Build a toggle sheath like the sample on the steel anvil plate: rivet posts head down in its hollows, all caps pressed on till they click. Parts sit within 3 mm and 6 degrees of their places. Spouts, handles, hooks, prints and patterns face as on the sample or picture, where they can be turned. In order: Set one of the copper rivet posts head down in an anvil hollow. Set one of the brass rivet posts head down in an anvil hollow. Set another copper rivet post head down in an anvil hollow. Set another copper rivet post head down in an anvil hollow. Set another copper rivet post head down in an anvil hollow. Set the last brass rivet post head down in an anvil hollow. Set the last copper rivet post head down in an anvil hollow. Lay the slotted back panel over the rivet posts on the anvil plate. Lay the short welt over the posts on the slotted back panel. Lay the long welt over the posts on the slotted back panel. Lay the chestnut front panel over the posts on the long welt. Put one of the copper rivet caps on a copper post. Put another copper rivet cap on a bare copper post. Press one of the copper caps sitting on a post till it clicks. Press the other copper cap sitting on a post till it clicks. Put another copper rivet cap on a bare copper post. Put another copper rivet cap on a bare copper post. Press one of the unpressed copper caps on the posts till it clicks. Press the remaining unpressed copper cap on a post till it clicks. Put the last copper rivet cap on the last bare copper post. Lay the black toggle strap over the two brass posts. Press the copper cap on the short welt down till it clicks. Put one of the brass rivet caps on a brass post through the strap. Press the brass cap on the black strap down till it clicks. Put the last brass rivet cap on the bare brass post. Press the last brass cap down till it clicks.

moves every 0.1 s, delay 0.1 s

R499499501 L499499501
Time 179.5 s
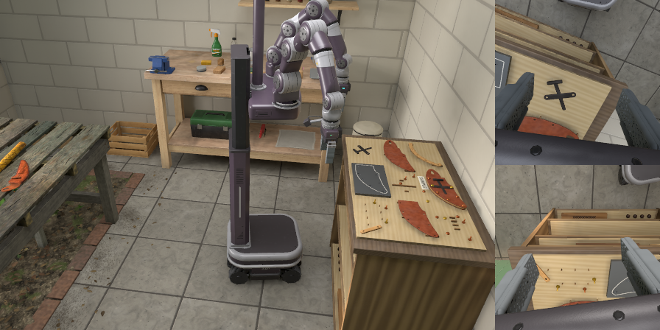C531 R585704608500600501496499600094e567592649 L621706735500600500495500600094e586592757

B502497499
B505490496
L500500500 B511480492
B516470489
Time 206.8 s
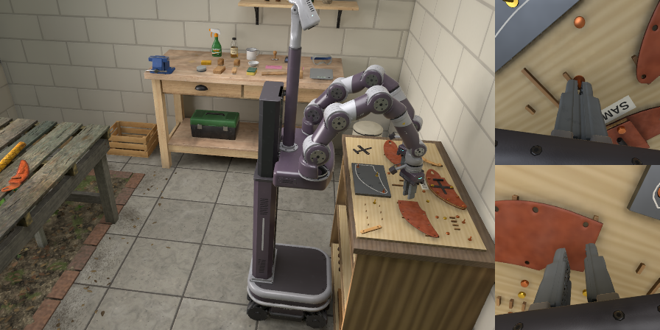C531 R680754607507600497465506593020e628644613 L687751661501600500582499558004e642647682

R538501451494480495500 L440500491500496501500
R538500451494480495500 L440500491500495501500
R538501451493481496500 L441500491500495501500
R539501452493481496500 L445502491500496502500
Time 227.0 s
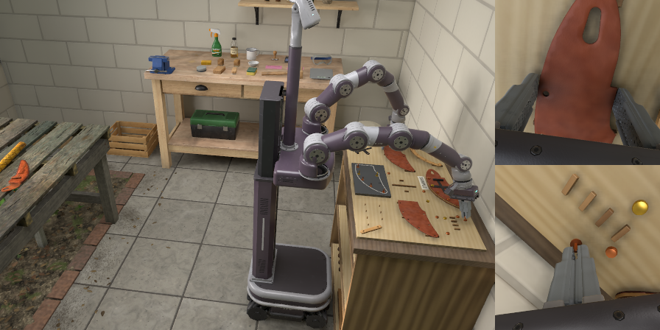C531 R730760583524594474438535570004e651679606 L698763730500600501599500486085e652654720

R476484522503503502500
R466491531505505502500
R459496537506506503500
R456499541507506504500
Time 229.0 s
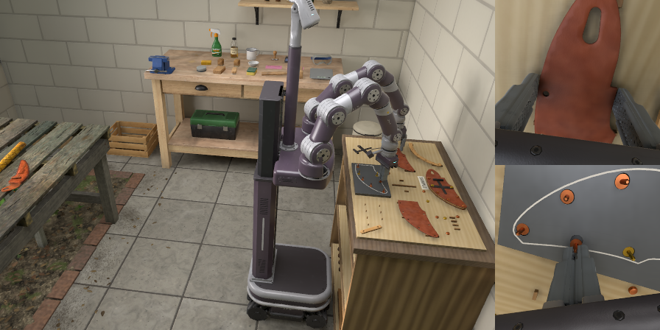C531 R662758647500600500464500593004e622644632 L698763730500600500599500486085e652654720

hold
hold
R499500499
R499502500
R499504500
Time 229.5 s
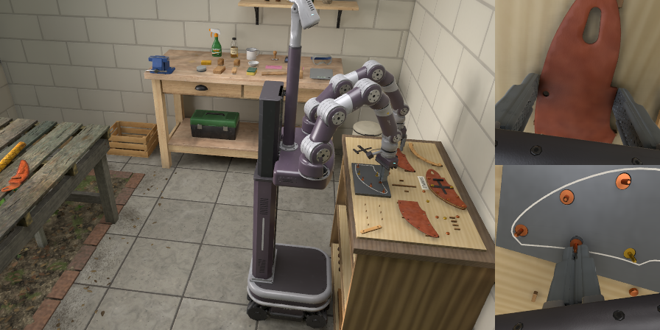C531 R662759647500600500464500593004e622645632 L698763730500600500599500486085e652654720

R499505500
R499504499
R499503499
hold
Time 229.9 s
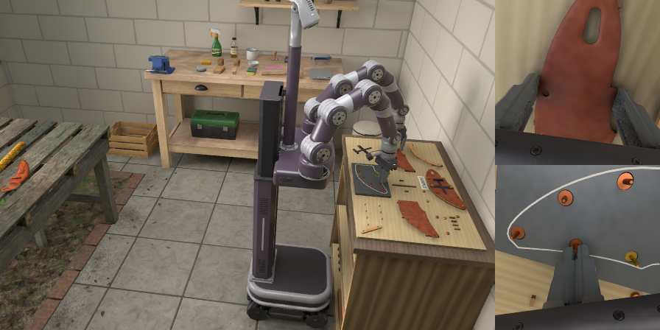C531 R662761647500600500464500593004e623646633 L698763730500600500599500486085e652654720

hold
R499501499500500500516 L500495500
L499490499
L498482498
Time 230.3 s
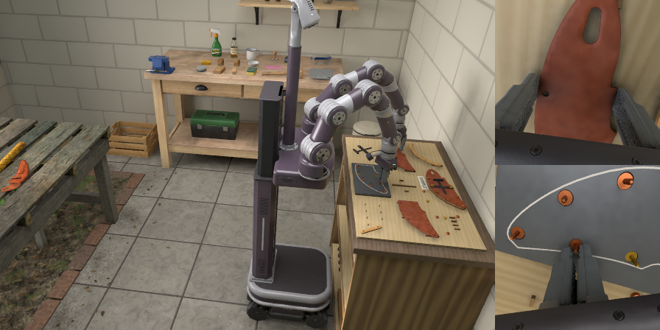C531 R662761647500600500464500593020e624646633 L698762730500600500599500486085e652654720

L496477496
R498495499 L488477488
R498491498 L479481479
R497486494 L469488469
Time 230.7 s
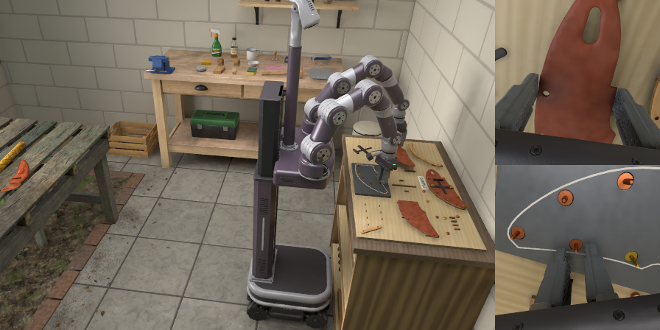C531 R662760647500600500464500593020e623646633 L695754727500600501599500486085e648648718

R494484488500500500505 L461494462
R489486477 L457498458
R484491465 L455499456
R479497454 L455500455
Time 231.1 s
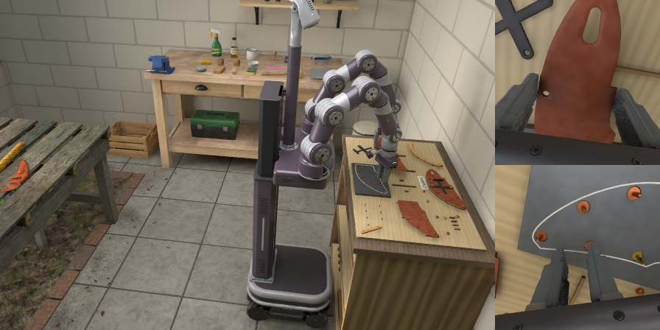C531 R658754640500600500463500593025e619641629 L679752711500600501599500486085e639639710

R476501448 L455500456
R476503446 L456500457
R475503445499499500500 L457501459
R475503445 L465503466
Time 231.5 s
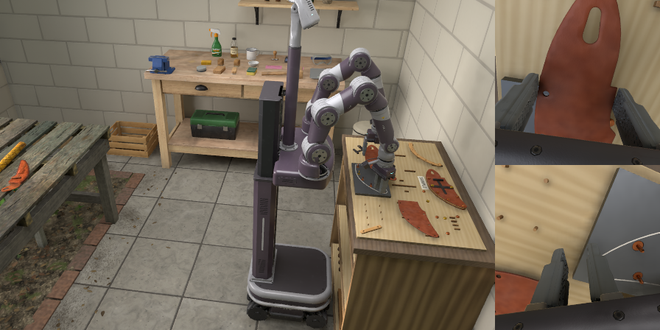C531 R649755618500600501463499593025e614637618 L661752693501600501599500486085e630634700

R475503445 L473506475
R475503446 L484506486
R475503446498500501500 L493505494
R475503445 L497503498
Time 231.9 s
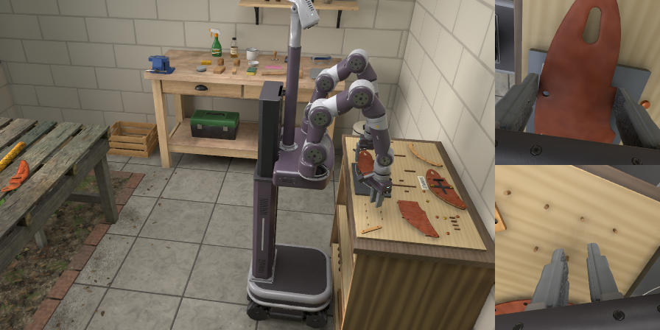C531 R639756596501600502463499593025e609636606 L652755684500600501599500486085e625634693

R475502446
R476502450
R479502457498499501500
R485501469
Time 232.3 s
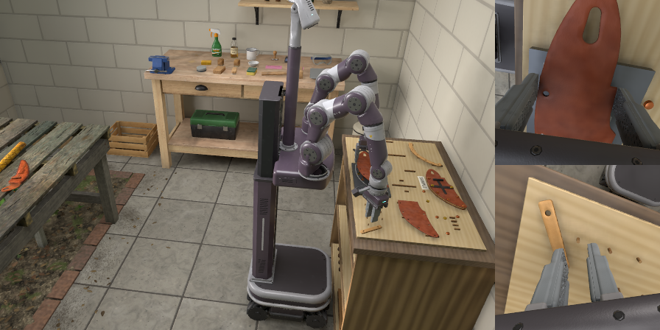C531 R629758574501600501463499593025e605637594 L651755683500600501599500486085e626634693

R490500480
R495500491
R498500497
hold
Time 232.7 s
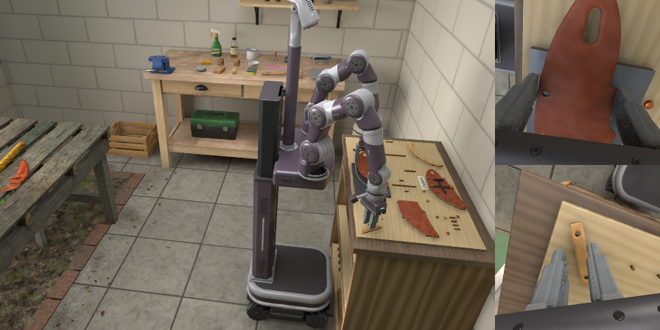C531 R626758567500600500462500592025e603638588 L651755683500600501599500486085e626634693

hold
R499499501
hold
L500499502
R499499502
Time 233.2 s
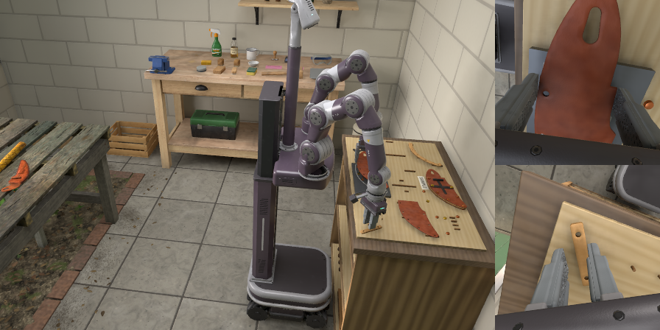C531 R626758567500600500462500592025e603638588 L651755683500600501599500486085e626634693

hold
L499500501
hold
hold
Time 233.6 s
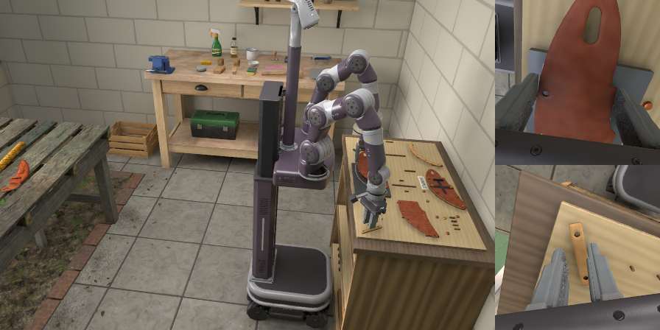C531 R626758567500600500462500592025e603638589 L652755684500600501599500486085e626634693

R500502501 L499500501
R500506502 L498501501
R500511502 L498503501499500500500
R500514502 L498505501
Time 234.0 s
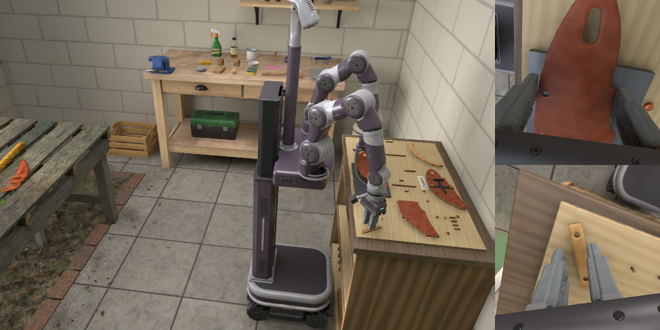C531 R626759567500600500462500592025e604639588 L651756684500600501599500486085e626635693

R500513502 L499507501
R499510501 L499508501
R499506501 L499509501
L499508500
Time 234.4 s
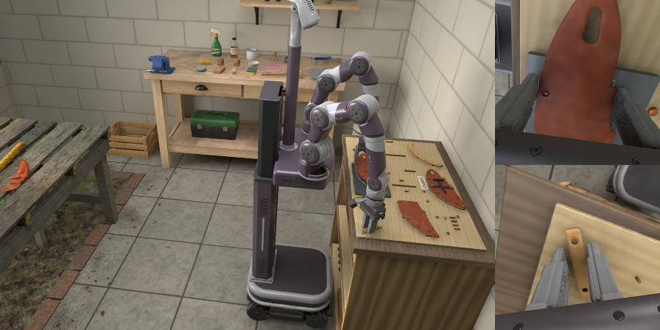C531 R626765568499600500462500592025e607643585 L651759684499600500599501486085e629636692

R499500501 L499506500
L499503501
L499501501
hold
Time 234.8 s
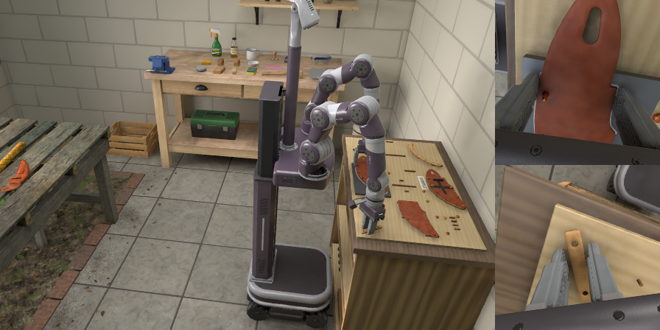C531 R626766568500600500462500592025e608643585 L651762684500600500599500486085e631639691

hold
R500499500501501500475 L499499501500500500510
hold
R499499501500500500500
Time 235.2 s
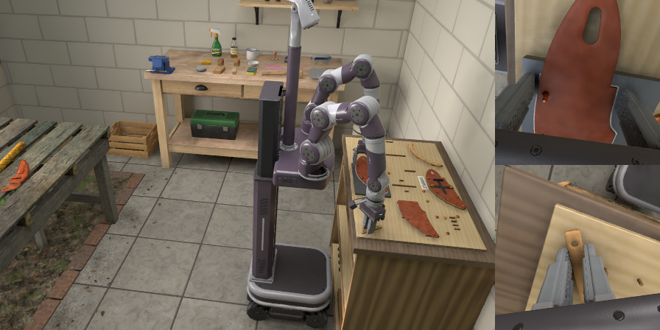C531 R626766568500600500462499593017e608643585 L651762684500600500599500486093e631639691

hold
hold
R499496500 L499496500
R499491500 L500491501
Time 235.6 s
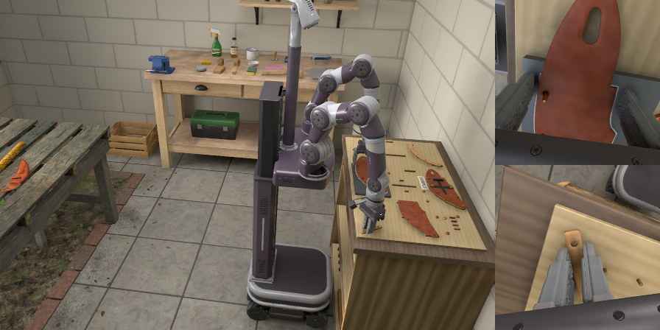C531 R626766568499600501462499593015e608643585 L651762684500600500599500486094e631639691

R499483501 L503483502
R500476503500501499500 L508479504500499499460
R502475510500505500500 L520482510500497499460
R506478518500511500500 L534488516500495499460
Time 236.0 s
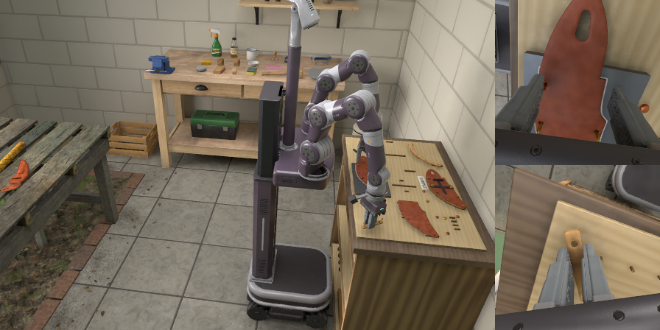C531 R626758568500600500464500593015e604639588 L654755685500600500599500487058e627635694

R512486532500519500500 L547495521500493498476
R517492543501527500500 L555500524501492498500
R519496552501532500500 L558503525501492498500
R520499556502534499500 L558503526501491497500
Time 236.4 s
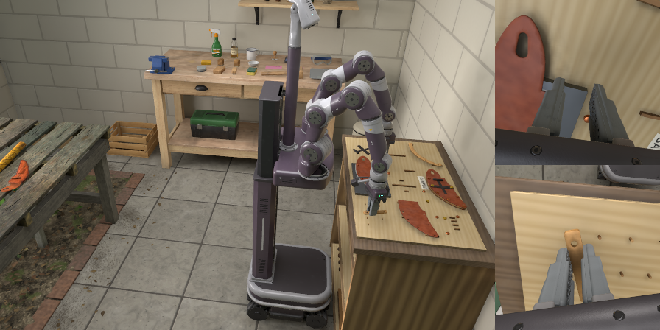C531 R631753580500600499488501599015e603634598 L671753692502600500600498496030e634637699

R520500557502535499500 L558502526500491497500
R519500558502536499500 L558502525500491497500
R520499558502536499500 L558502525501492497500
R520499557502535499500 L558502525501492496500
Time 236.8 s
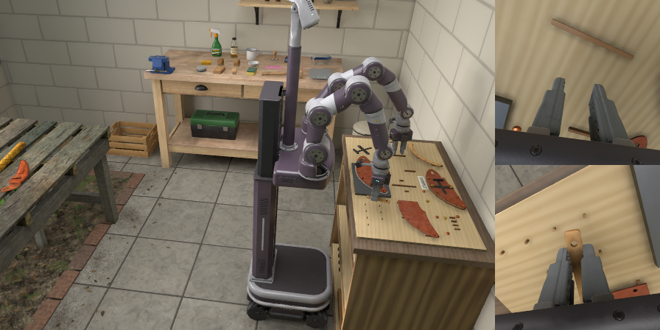C531 R640753606500600499545501589015e607634609 L699754705504600501599496510030e646646705

R520500557502535500500 L554502523500492496500
R520500557502535500500 L548502521500493497500
R519500557502535499500 L535501515501495498500
R519500557502535499500 L522501509501496498500
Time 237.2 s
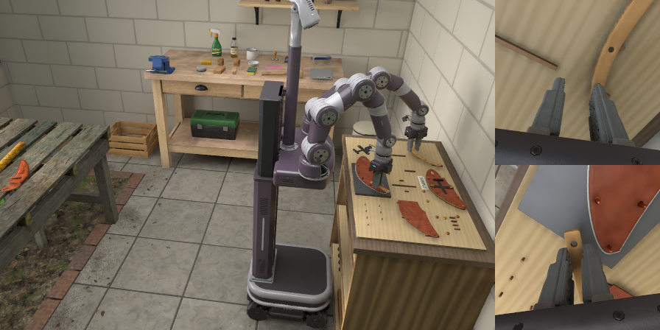C531 R649753630499600499583501556015e612636621 L720755714507600501598493520030e657659710

R519500555502535499500 L510500504
R518501552502533499500
R515503542502527499500
R511505531502520500500
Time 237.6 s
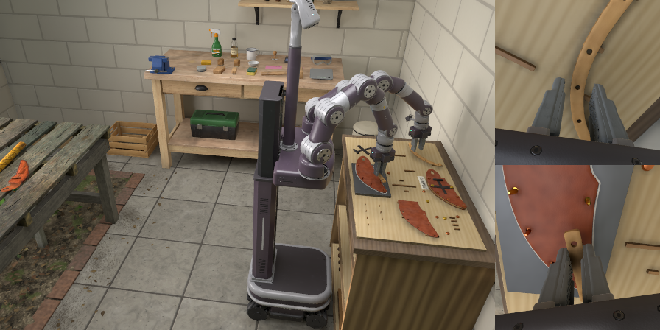C531 R657753652500600499599500510015e617640633 L725756716508600502597491523030e660663711

R506506518501512500500
R502506508
hold
hold
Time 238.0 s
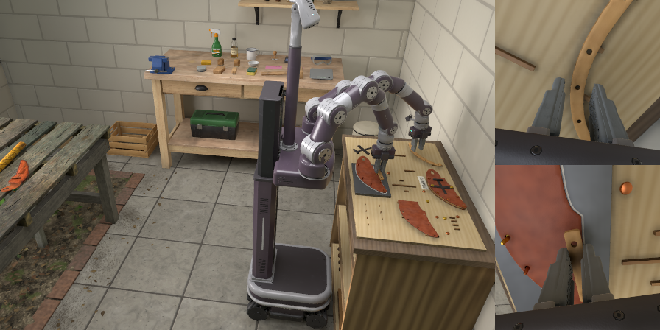C531 R660756659500600500600500496015e620644638 L725756716508600502597491523030e660663711

hold
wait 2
R500500498 L499498498
hold
R499500498
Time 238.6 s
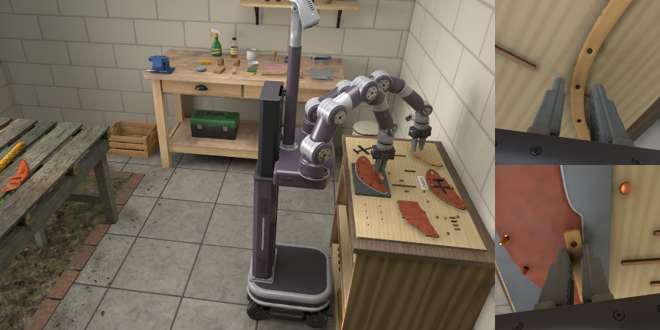C531 R660756658500600500600500496015e621644638 L725756716508600502597491523030e660663711

hold
hold
L499502500
R498501499500501500500 L499506501
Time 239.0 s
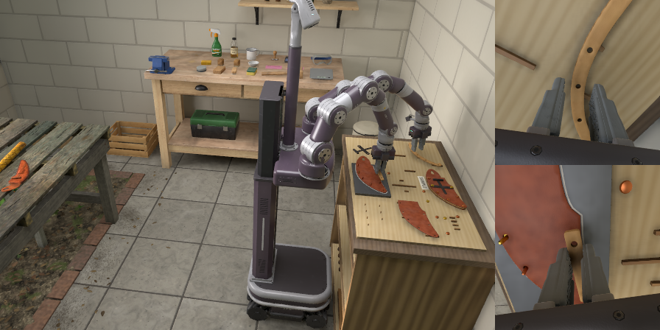C531 R660756658500600500600500496015e621644638 L725756716508600502597491523030e660663711

R498503499 L500510501
R498505499 L501513501
R499507500 L500513501
R499507500 L500510501
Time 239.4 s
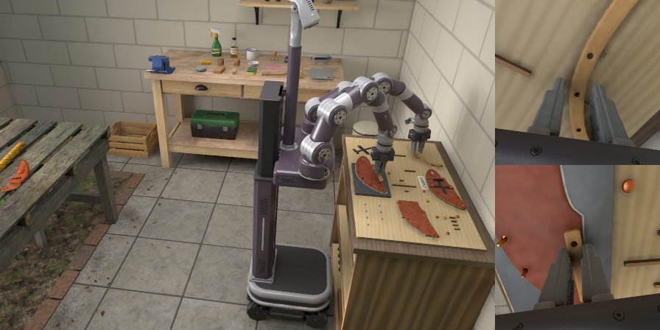C531 R660758658500600500600500495015e621645638 L725761717508600502597492523030e661666711

R499507500 L500505500
R499507499 L499502500
R499505499
R499503499
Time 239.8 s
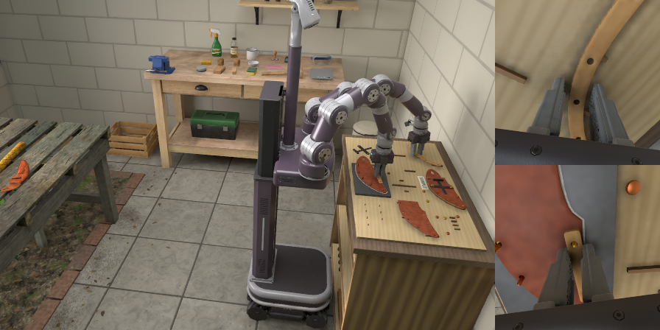C531 R660761658500600500600500495015e623647639 L725763717508600502597491523030e662668711

hold
R499500499
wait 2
R499499499500500500510 L499499499500500500470
R499499499500500500509
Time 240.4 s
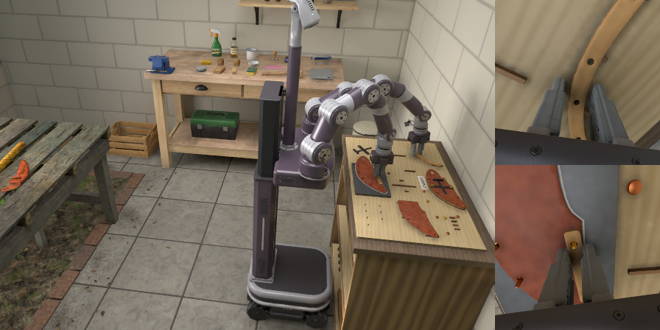C531 R660762658500600500600500495015e623648639 L725763717508600502597491523030e662668711

hold
hold
R499497500 L499497499
R499493500 L499493499
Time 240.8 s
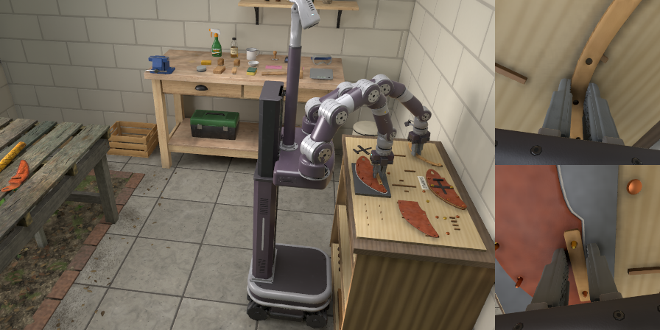C531 R660762658500600500600500495024e623648639 L725763717508600502597491523018e662668711

R499488497 L498486499
R501482492 L497479498
R505482483500501500540 L492476494
R511487470500502500540 L482479488
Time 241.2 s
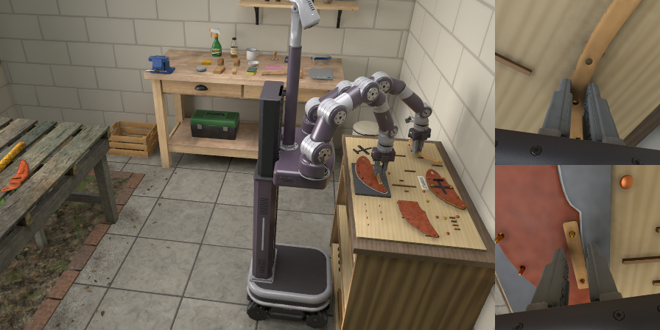C531 R660757657500600500600500495024e621645638 L725758717509600502597491523018e661665711

R516494457500503500540 L471485480
R520499447500503500535 L460491472
R522503443499503499500 L453496467
R522503442499504499500 L450499466499500501500
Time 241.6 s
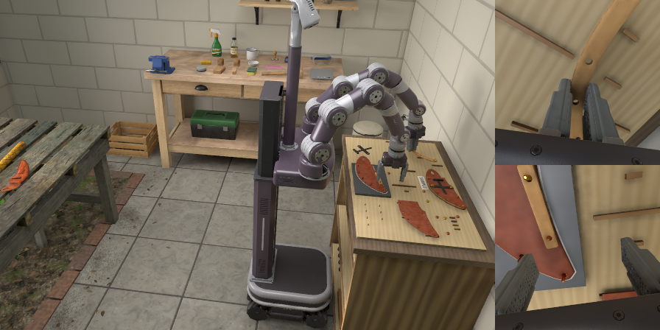C531 R668755638499600501600501491094e624643628 L712752707509600503597490523018e653653707

R522503444499504499500 L449499465
R520503448499503499500 L449499465
R516503458499502499500 L449500465
R510502471499502500500 L448500466500500502500
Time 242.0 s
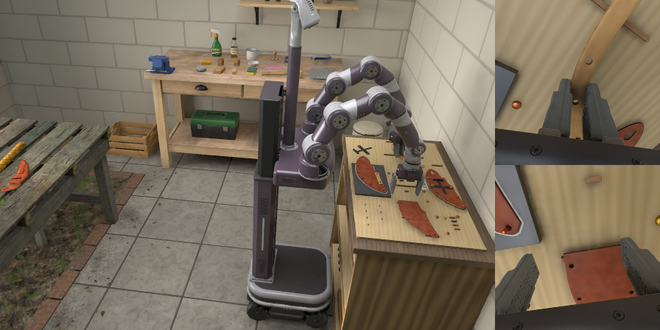C531 R677756615500600501599500486094e629647616 L691752692509600502597490523018e642643699

R506500484 L448500466
Re502503498 L449500466e479487481
L449500465
R499499501500500499500 L448500465
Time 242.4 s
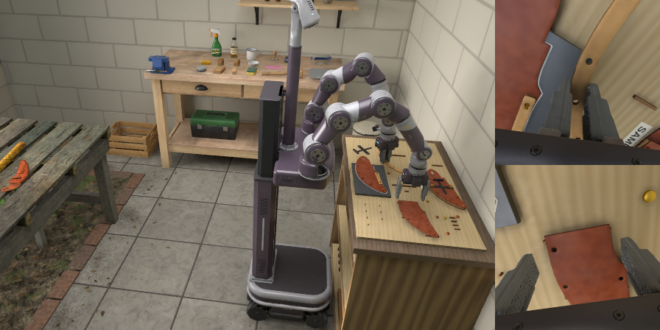C531 R680756610500600500599500484094e631649612 L670752678508600503597491523018e631637691

R499500500 L449500466
L450500467
L456503471499500502500
L465505476
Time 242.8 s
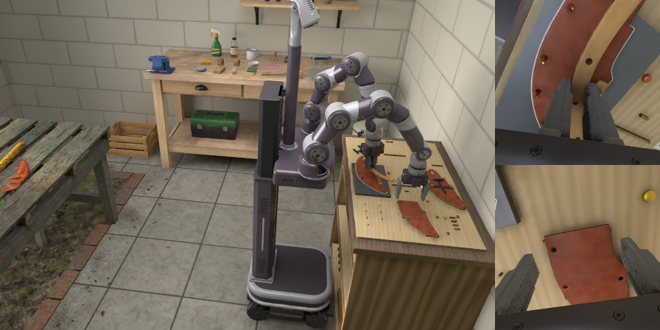C531 R680757609500600501599500484094e631649612 L649752663509600503597491523018e620634683

L476507485
L487506492
L495504497
hold
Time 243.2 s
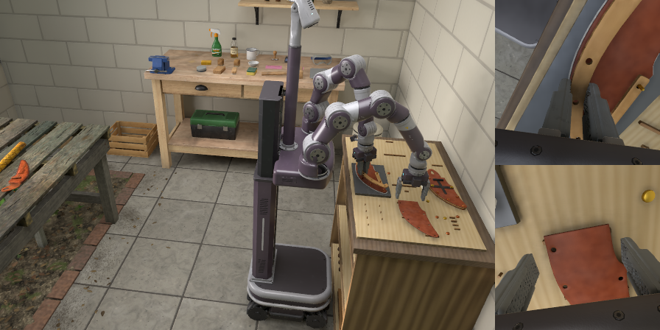C531 R680757609500600501599500484094e631649612 L641755657507600502597493523018e616635678

L499500501499500500500
hold
hold
hold
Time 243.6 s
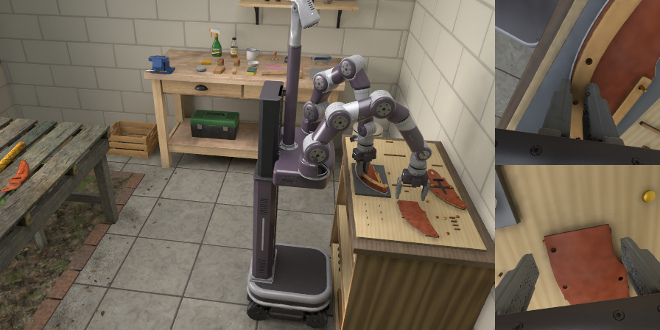C531 R680757609500600501599500484094e631649612 L641755657507600501597493523018e617635678

hold
hold
R499499502 L499500501
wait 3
R500501501e499505500 L500500501500501499500e497503504
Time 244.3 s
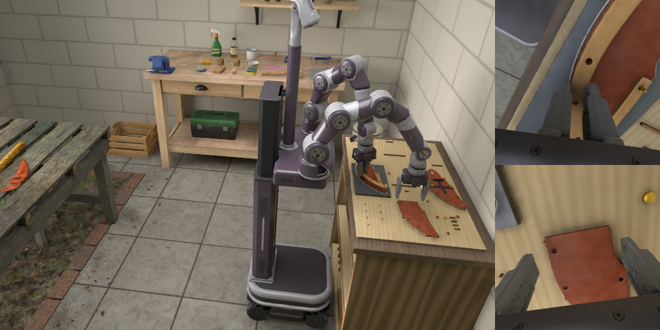C531 R680757610500600501599500484094e631649612 L641755657507600501597493523018e617635678

R500505502
R500510503500499500500 L500502502500501499500
R501513503 L501504501
R500514501 L500507501
